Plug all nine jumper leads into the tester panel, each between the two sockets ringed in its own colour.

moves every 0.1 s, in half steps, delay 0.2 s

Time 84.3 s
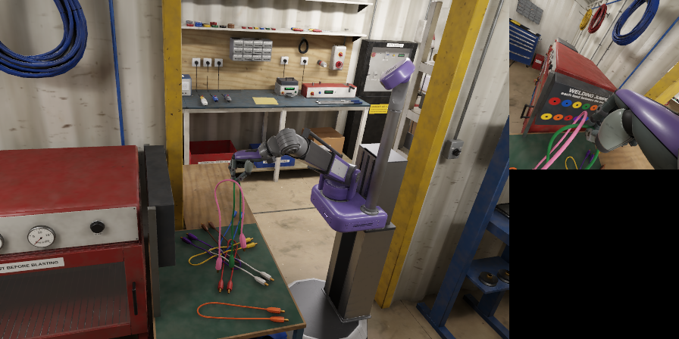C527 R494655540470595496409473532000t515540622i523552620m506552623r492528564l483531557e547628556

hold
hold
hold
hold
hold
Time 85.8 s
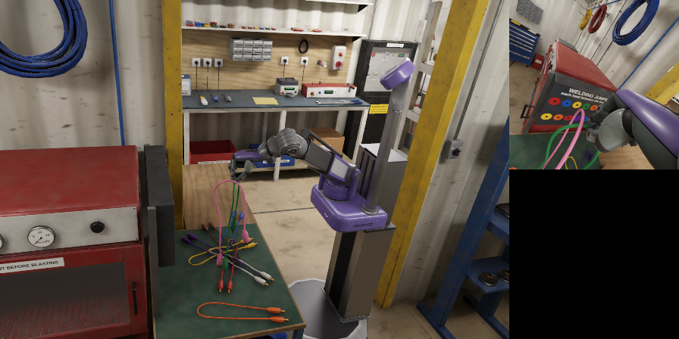C527 R494655540470595496409473532000t515540622i523552620m506552623r492528564l483531557e547628556

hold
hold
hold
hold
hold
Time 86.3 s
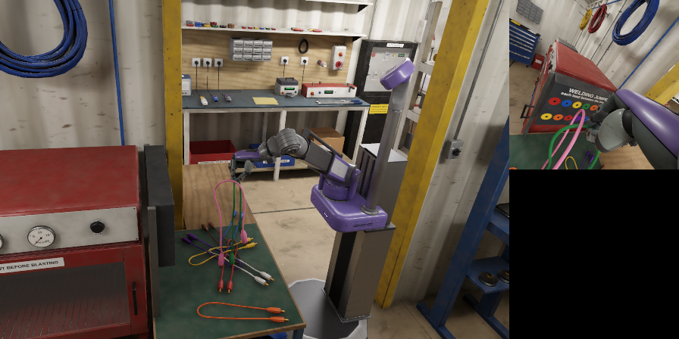C527 R494655540470595496409473532000t515540622i523552620m506552623r492528564l483531557e547628556

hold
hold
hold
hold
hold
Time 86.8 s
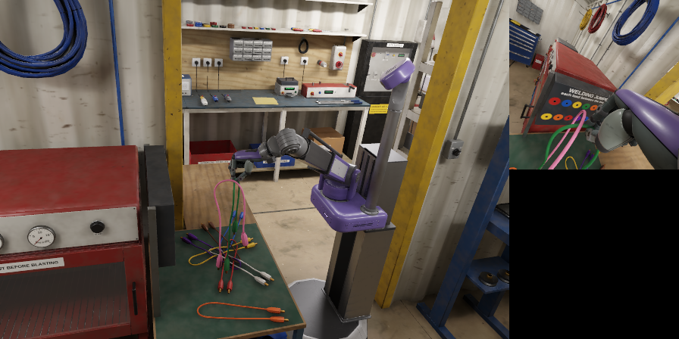C527 R494655540470595496409473532000t515540622i523552620m506552623r492528564l483531557e547628556

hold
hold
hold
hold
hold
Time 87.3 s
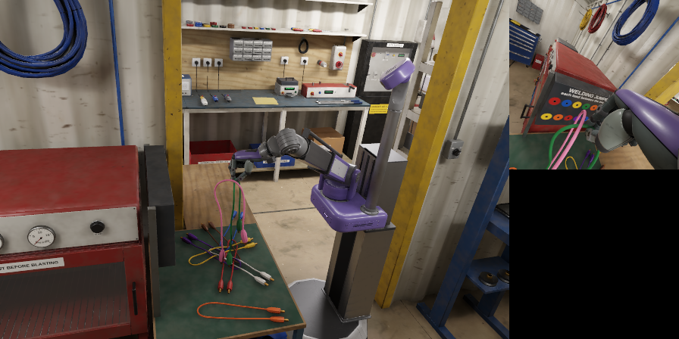C527 R494655540470595496409473532000t515540622i523552620m506552623r492528564l483531557e547628556

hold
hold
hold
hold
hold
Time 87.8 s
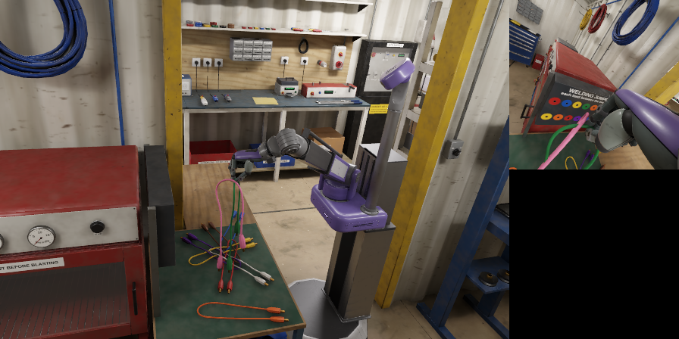C527 R494655540470595496409473532000t515540622i523552620m506552623r492528564l483531557e547628556

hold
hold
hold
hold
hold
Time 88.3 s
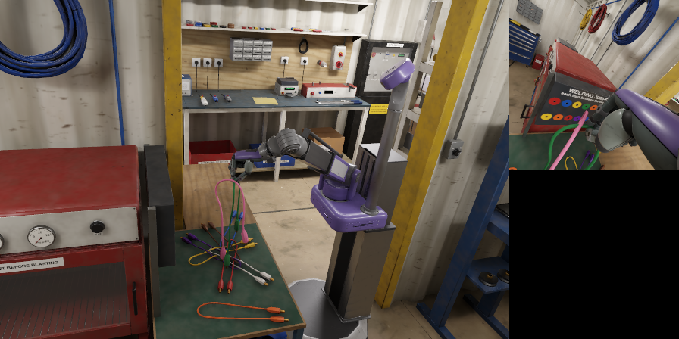C527 R494655540470595496409473532000t515540622i523552620m506552623r492528564l483531557e547628556

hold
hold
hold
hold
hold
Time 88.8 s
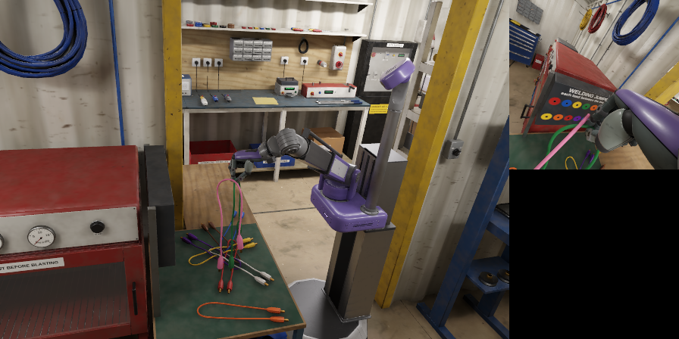C527 R494655540470595496409473532000t515540622i523552620m506552623r492528564l483531557e547628556

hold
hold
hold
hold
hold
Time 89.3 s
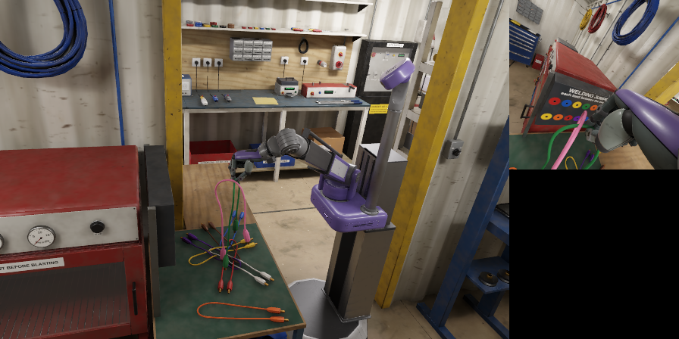C527 R494655540470595496409473532000t515540622i523552620m506552623r492528564l483531557e547628556

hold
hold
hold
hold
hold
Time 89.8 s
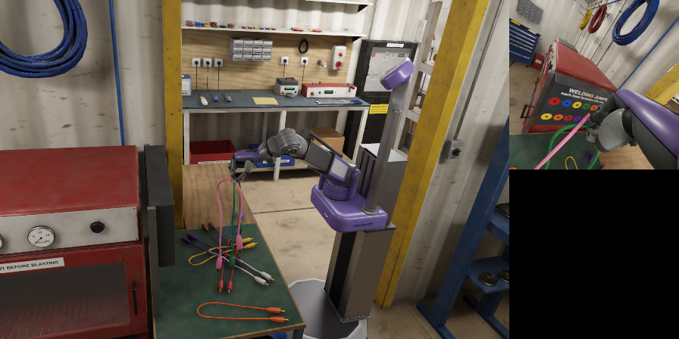C527 R494655540470595496409473532000t515540622i523552620m506552623r492528564l483531557e547628556

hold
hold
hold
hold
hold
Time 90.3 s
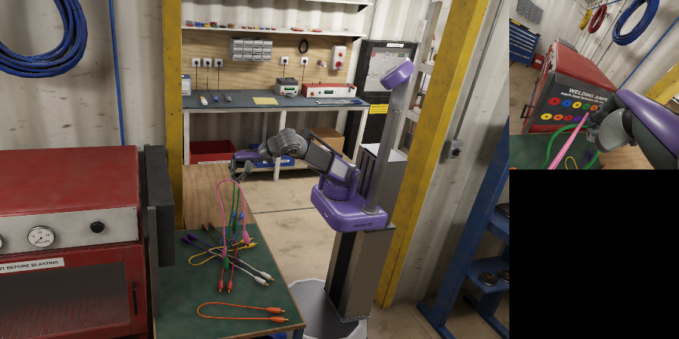C527 R494655540470595496409473532000t515540622i523552620m506552623r492528564l483531557e547628556

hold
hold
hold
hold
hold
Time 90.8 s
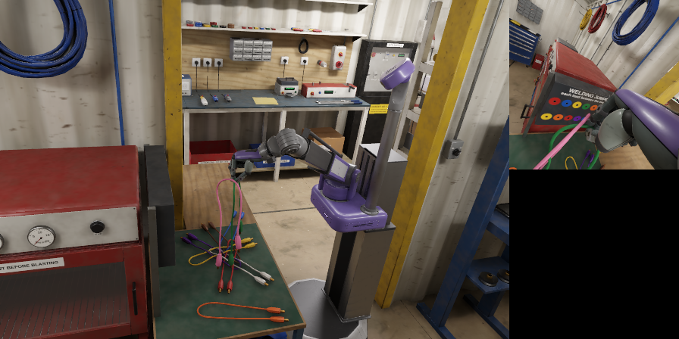C527 R494655540470595496409473532000t515540622i523552620m506552623r492528564l483531557e547628556

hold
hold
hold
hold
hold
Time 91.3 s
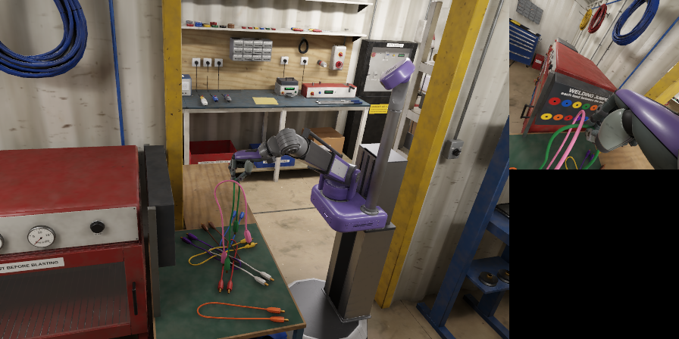C527 R494655540470595496409473532000t515540622i523552620m506552623r492528564l483531557e547628556

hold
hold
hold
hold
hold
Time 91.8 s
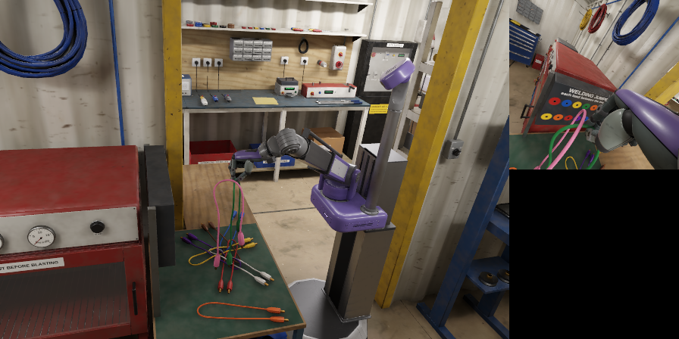C527 R494655540470595496409473532000t515540622i523552620m506552623r492528564l483531557e547628556

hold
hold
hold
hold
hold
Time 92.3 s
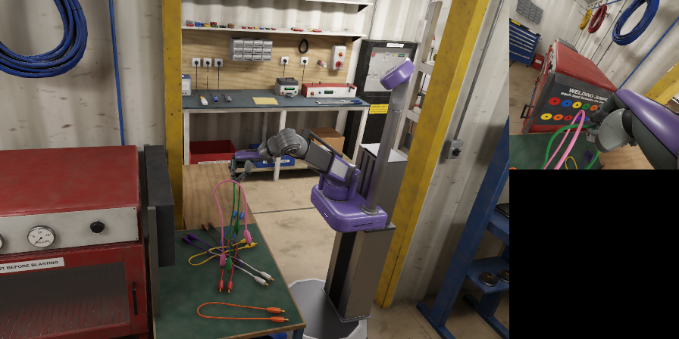C527 R494655540470595496409473532000t515540622i523552620m506552623r492528564l483531557e547628556

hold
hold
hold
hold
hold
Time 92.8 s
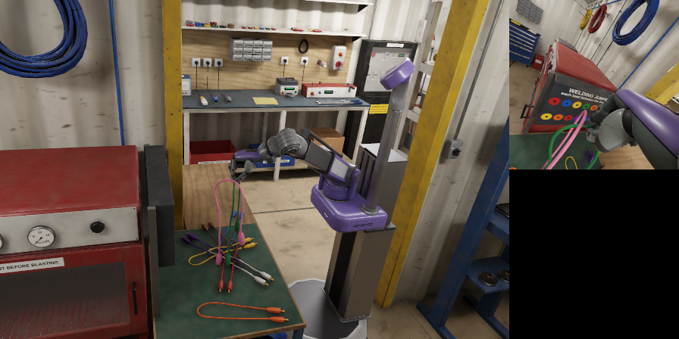C527 R494655540470595496409473532000t515540622i523552620m506552623r492528564l483531557e547628556

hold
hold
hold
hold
R501496506
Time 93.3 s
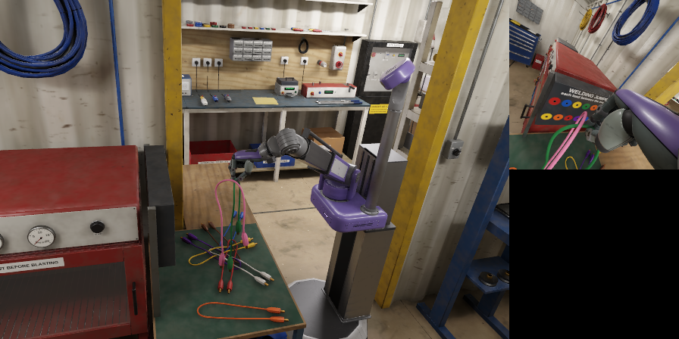C527 R494655540470595496409473532000t515540622i523552620m506552623r492528564l483531557e547628556

R499496510
R498496520
R497496530500498500500
R494498543
R491498555500496500500
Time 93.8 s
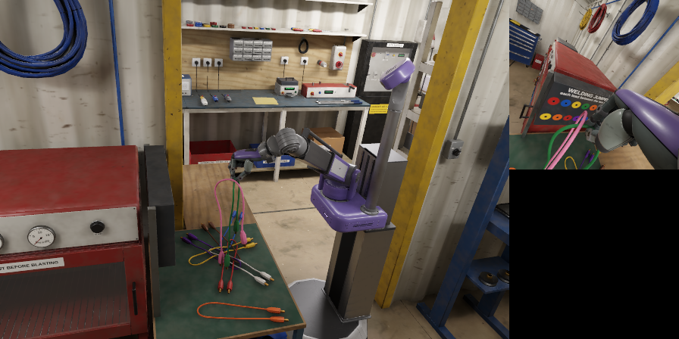C527 R493655542470595496409473531000t515540622i523552620m506552623r492528564l483531557e546628559

R490498567500496500500
R491500577500494500500
R488500590500492500500
R485500600500488498500
R484502610500486498500
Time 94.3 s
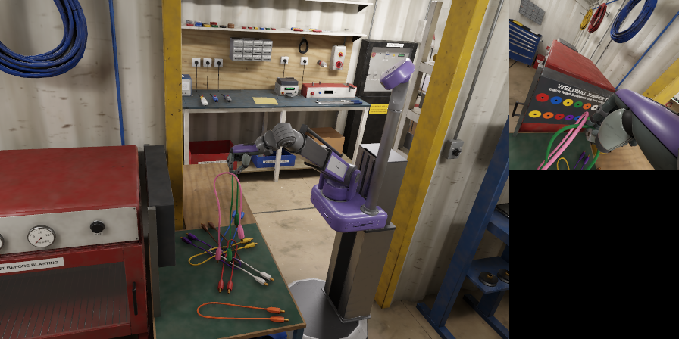C527 R491656557470595495408473527000t515540622i523552620m506552623r492528564l483531557e545629576

R485504618502486498500
R485506620502484498500
R484508622502482498500
R483510620500480498500
R483512620500480498500
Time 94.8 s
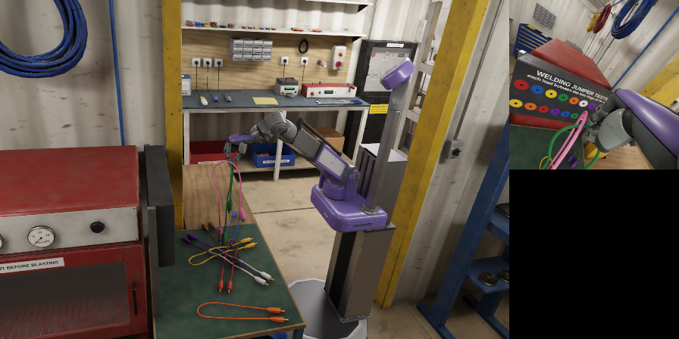C527 R486658585473596492404475515000t515540622i523552620m506552623r492528564l483531557e542632607

R483514618502480500500
R483516618502478500500
R481520618502478498500
R479524619502480498500
R477526617504480498500
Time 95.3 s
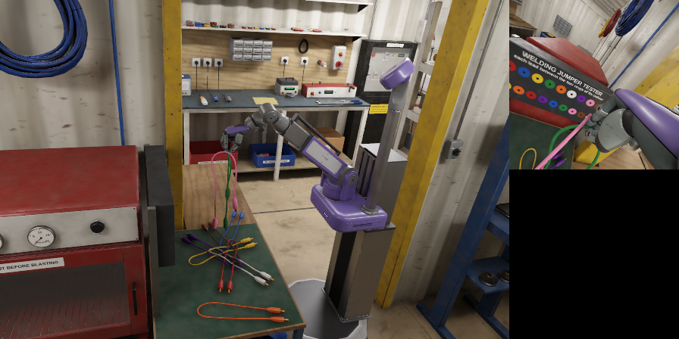C527 R482662615476596487403476496000t515540622i523552620m506552623r492528564l483531557e538637638

R477530613504480498500
R475532613502480498500
R474536611502480500500
R472538611502482500500
R472540607502484500500
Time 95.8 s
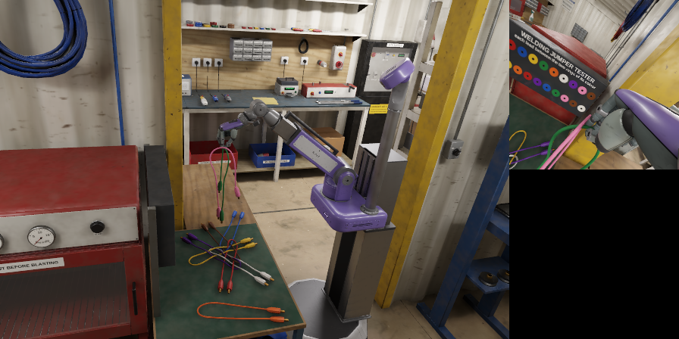C527 R476670644481597485405478478000t515540622i523552620m506552623r492528564l483531557e530643667

R470542605502486498500
R468546606502488498500
R466548604504490500500
R465550600504492502500
R463552598506496501500
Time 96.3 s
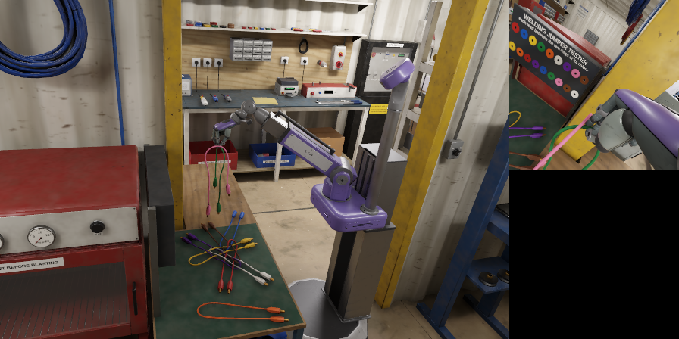C527 R468682671484597484409479465000t515540622i523552620m506552623r492528564l483531557e521652692

R463554598506498503500
R461556596508500503500
R463556594511500505500
R463558592511502507500
R463560592513504507500
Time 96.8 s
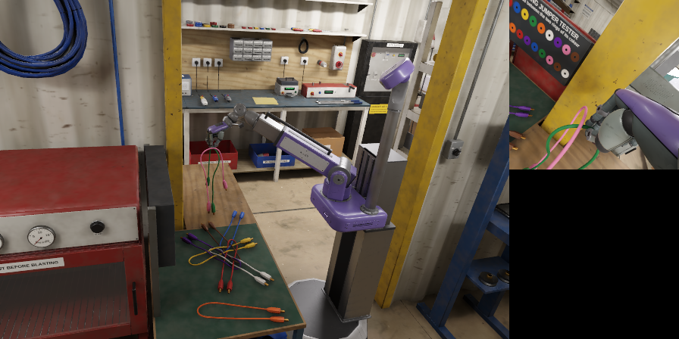C527 R458696696482598488411479461000t515540622i523551620m506552623r492528564l483531557e512664711

R462560590515504509500
R462562590517504508500
R464562588517506508500
R462562588517506510500
R462562588517506510500
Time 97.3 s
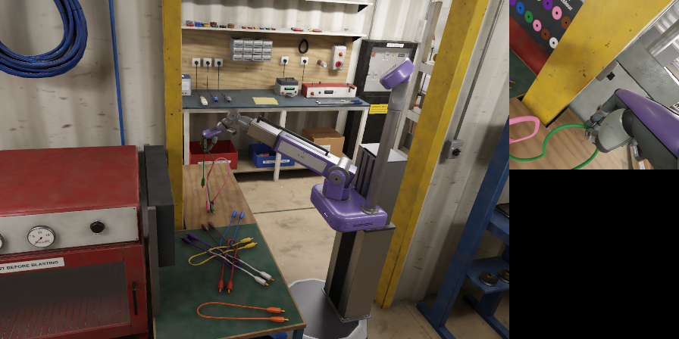C527 R447712720476597499411477460000t515540622i523551620m506552623r492528564l483531557e505677726

R462562586517506510500
R464562586519506510500
R464562586519504510500
R462562588517504510500
R462562588517506510500
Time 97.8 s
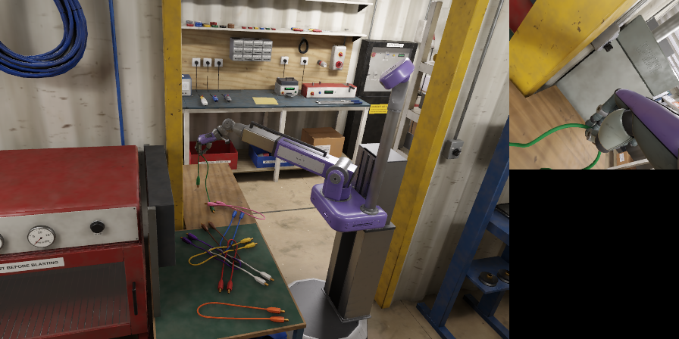C527 R437729743468594514411476461000t515540622i523551620m506552623r492528564l483531557e498692740

R462562586515506511500
R462562586515504509500
R464560582513504507500
R467556577513504507500
R470548567511504507500
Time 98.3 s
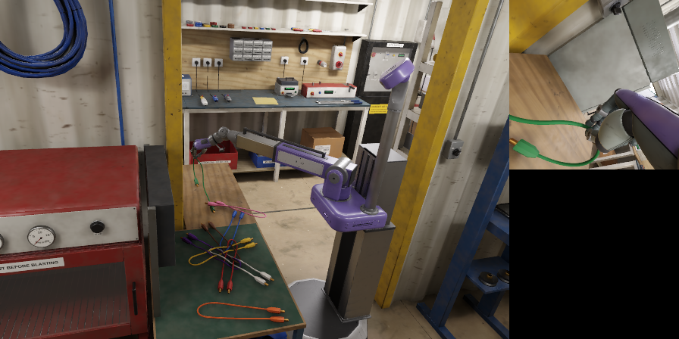C527 R427745766462588527412474461000t515540622i523551620m506552623r492528564l483531557e491708755

R473540559509502505500
R479536552506502503500
R482530544504502504500
R487522533504502504500
R490516525
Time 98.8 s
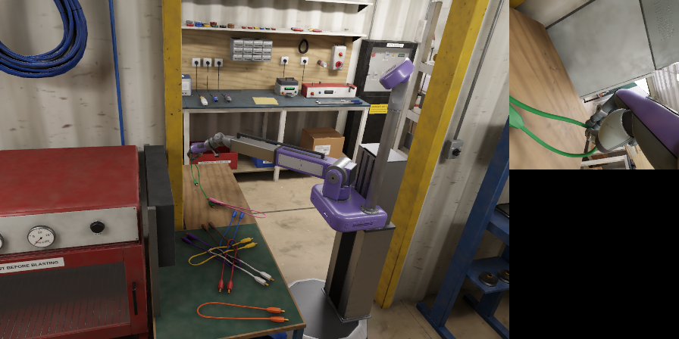C527 R420757782459584534412473461000t515540622i523551620m506552623r492528564l483531557e485719766

R495508515
R497504508
hold
hold
hold
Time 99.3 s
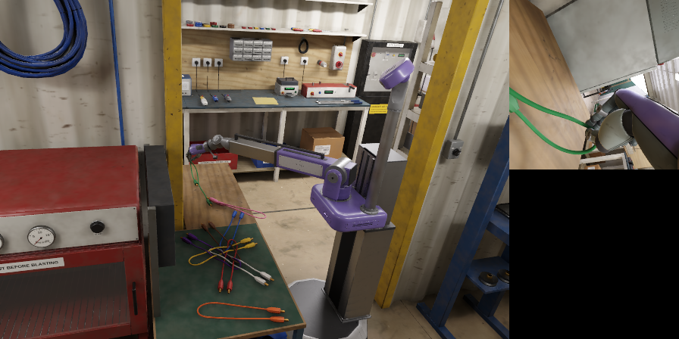C527 R417761787458584535412472461000t515540622i523551620m506552623r492528564l483531557e483722770

hold
hold
R502496496
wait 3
R505502510
R508510525500502502500
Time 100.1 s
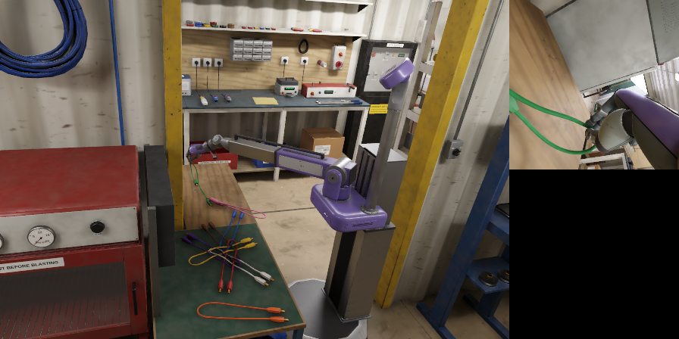C527 R417760787458583536412472461000t515540622i523551620m506552623r492528564l483531557e483722769

R512526545499512508500
R514538561495522515500
R514550567494532521500
R515552569494538525500
R516558563496536524500
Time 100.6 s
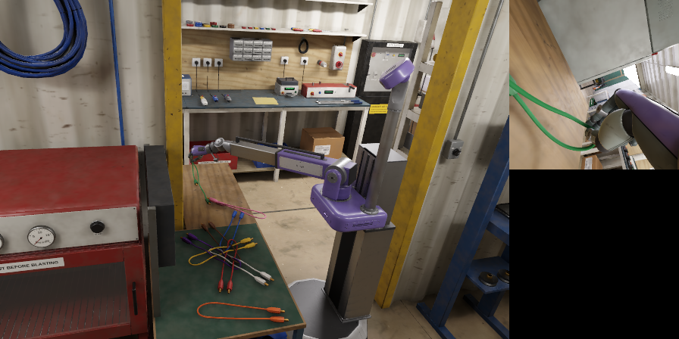C527 R420768799456581539411464474000t515540622i523551620m506552623r492528564l483531557e487732775

R515558557498530522500
R512546543499518514500
R508530525
R505514510
hold
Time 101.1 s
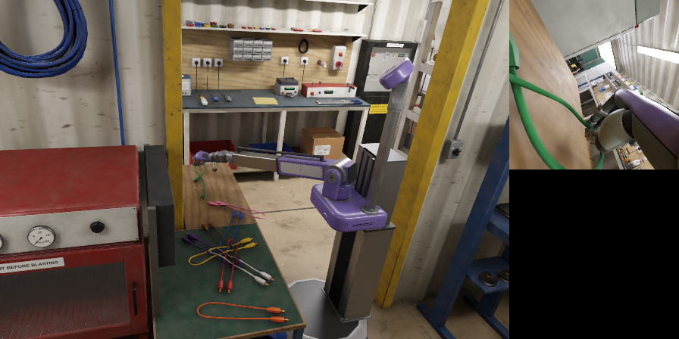C527 R422781812453575546414450494000t515540622i523552620m506550622r492528564l483531557e490749779

R500498498500500500500
hold
hold
R502496498t502516493i499494498m500495497r500501500l500500502
Rt501505497i500503501m500504500r500501505l501499505
Rt501492500i501513503m501515501r499503508l500500509
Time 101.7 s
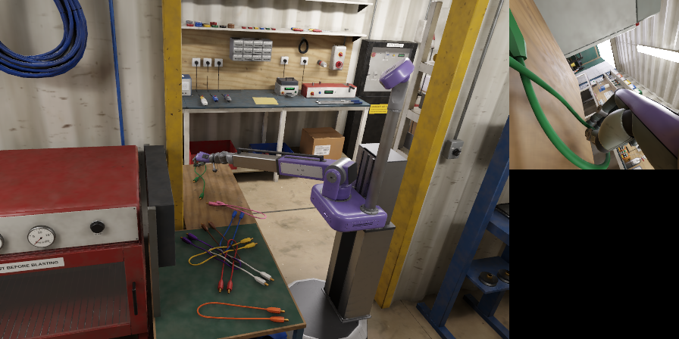C527 R422781813453575546414450494000t515540622i523552620m506550622r492529564l483531557e490750779

Rt500487500i500515502m501518501r499502510l499502512
Rt500485501i500514502m500515501r499501506l499502509
Rt500491500i500507500r500501503
Rt500497500i500502500r500500502
Rr500500502l501501502
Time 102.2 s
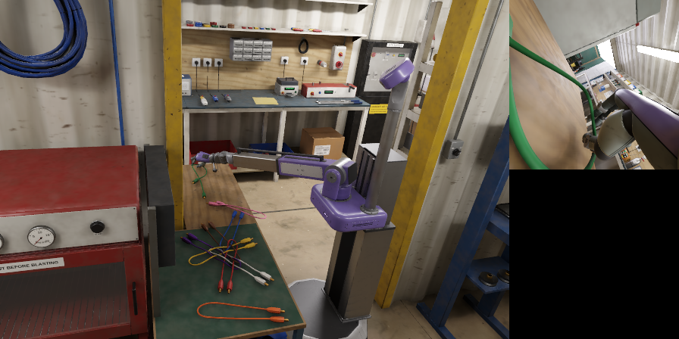C527 R422781812453575546414450494027t515526622i524569623m506568623r491531576l481532569e490750779

Rt500501500
hold
R502492498
R502480496
R504464482500502498500
R510450459498502496500
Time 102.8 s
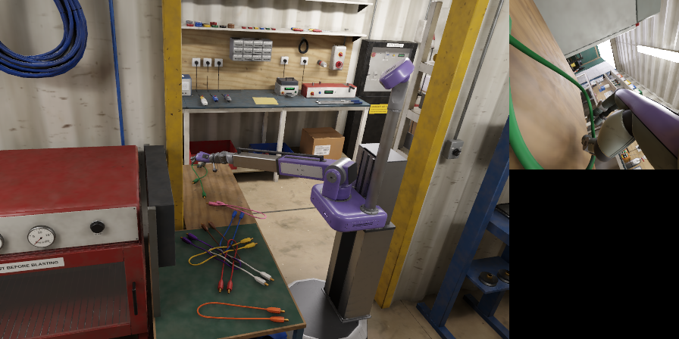C527 R422781812453575546414450494027t515526622i524568623m506569623r491531578l482532570e490749779

R515448428495502494500
R521454400493504493500
R525466379491506491500
R528476371491506489500
R526484371491506489500
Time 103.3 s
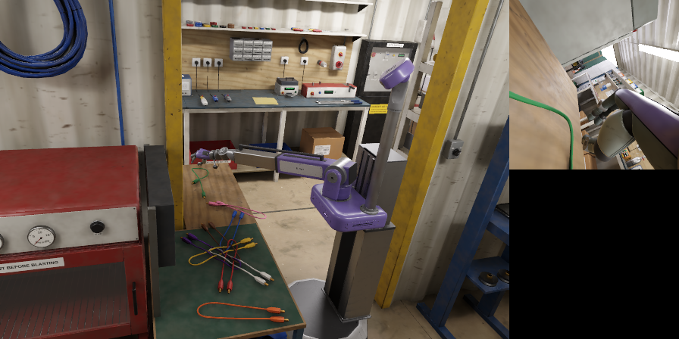C527 R426770796458579545411454498027t515527622i524568623m506569623r491531578l482532570e493736761

R524488371489508491500
R526490369489510491500
R526492371491512491500
R526494371491512491500
R526494371489512493500
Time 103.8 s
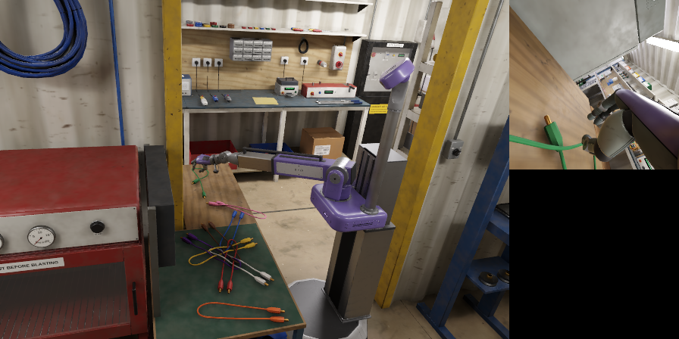C527 R432767763468586540408462507027t515527622i524568623m506569623r491531578l482532570e498729730

R526494369489512493500
R526496369489514493500
R524496371489514493500
R524496371489514495500
R524498371489514495500
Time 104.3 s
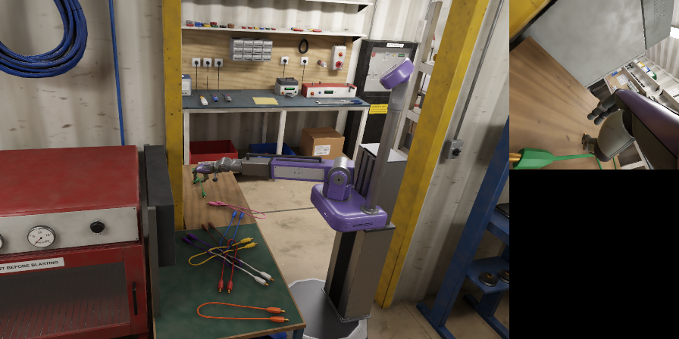C527 R439766730478590536407469521027t515527622i524568623m506569623r491531578l482532570e502725701

R524500371489514493500
R524500371489514493500
R524498371489514495500
R524498371489516495500
R524498371487516495500
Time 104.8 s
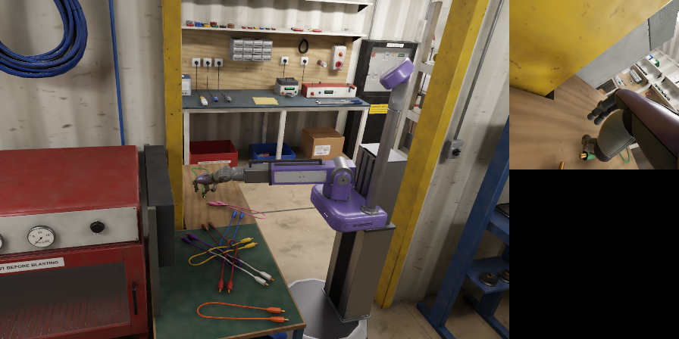C527 R445766696486594531410475535027t515527622i524568623m506569623r491531578l482532570e504722672

R524500371487516495500
R524500371487516495500
R522500371487516495500
R522500369487516495500
R522502369488516497500
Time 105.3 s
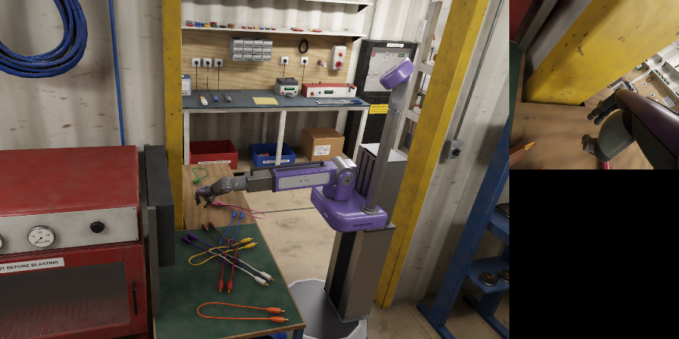C527 R452766663493597524415481550027t515527622i524568623m506569623r491531578l482532570e505719644

R522502371488516497500
R520502372488516497500
R520502370485516495500
R520504372486516497500
R522504371486516497500
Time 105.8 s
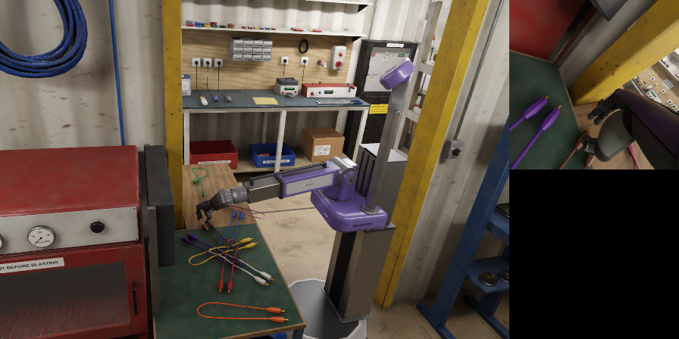C527 R457767630497599515423488563027t515527622i524568623m506569623r491531578l482532570e505718616

R520506372488516497500
R520508372486516499500
R519512384488516499500
R517518400490514499500
R511522429492510499500
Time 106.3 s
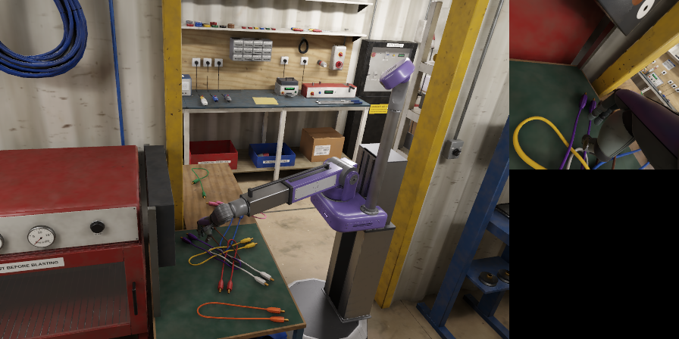C527 R463769596499600505433496574027t515527622i524568623m506569623r491531578l482532570e505718588

R508524459
R504516484496502500500
R502506496
R500500502
hold
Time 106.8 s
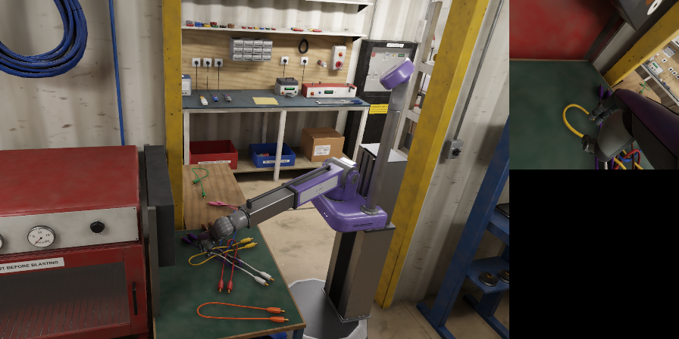C527 R465774583500600500438500579027t515527622i524568623m506569623r491531578l482532570e504722579

hold
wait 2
R500498504
R501498506
hold
hold
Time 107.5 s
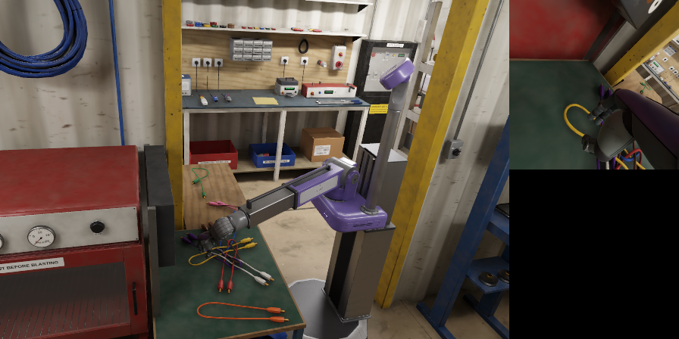C527 R465774583500600500438500579027t515527622i524568623m506569623r491531578l482532570e504722580

hold
R511506509500494500500
R520518518500488500500
R524530524500486500500
R522534520500488500500
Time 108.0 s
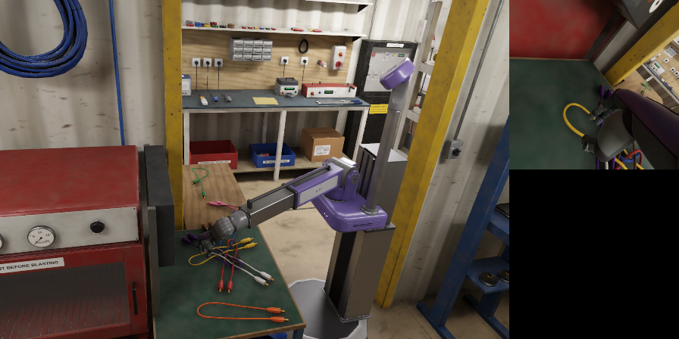C527 R466776585500600500435500576027t515527622i524568623m506569623r491531578l482532570e507723582

R515534515500492500500
R509532507
R502524504
R500514502
R500506502
